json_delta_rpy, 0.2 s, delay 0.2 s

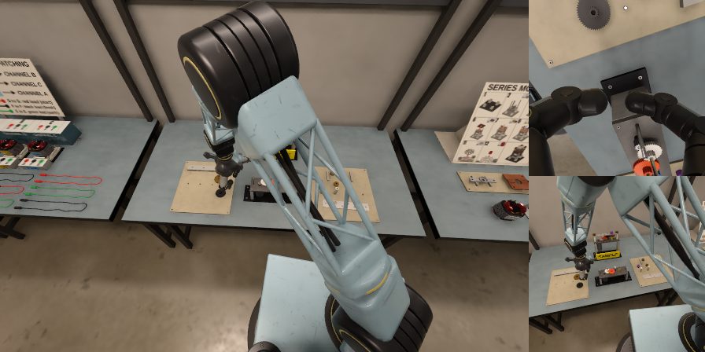R 512 443 993, 6 -3 -100, 97 -24 7, 16, tips 0 -21 158, 30 125 157, 0 18 160, -30 124 157. Base. Camera 11 216 1791, 56 10 -82, 17 -99 0

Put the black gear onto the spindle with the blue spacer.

{"arm": {"position": {"x": -3.1, "y": 24.2, "z": -28.1}, "rotation": {"roll": 0.2, "pitch": -0.1, "yaw": -2.6}}}
